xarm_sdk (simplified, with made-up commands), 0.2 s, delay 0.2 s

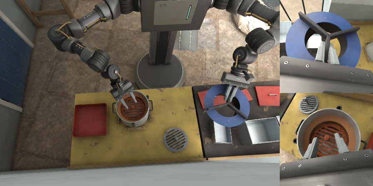R 576 -250 156, 54 39 -74, 59 -81 0, 46. L 599 223 248, 73 -22 -65, -29 -96 0, 10. Base. Camera 860 -179 1065, -35 -2 -94, 3 100 -3
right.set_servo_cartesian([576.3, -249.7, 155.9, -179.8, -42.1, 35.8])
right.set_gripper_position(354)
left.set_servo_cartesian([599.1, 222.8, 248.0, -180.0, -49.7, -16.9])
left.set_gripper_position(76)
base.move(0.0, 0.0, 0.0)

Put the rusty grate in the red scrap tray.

right.set_servo_cartesian([588.9, -239.7, 123.3, -179.8, -42.2, 35.8])
left.set_servo_cartesian([598.4, 222.6, 249.8, -180.0, -50.2, -16.9])
left.set_gripper_position(3)
base.move(0.1, 0.0, 0.0)
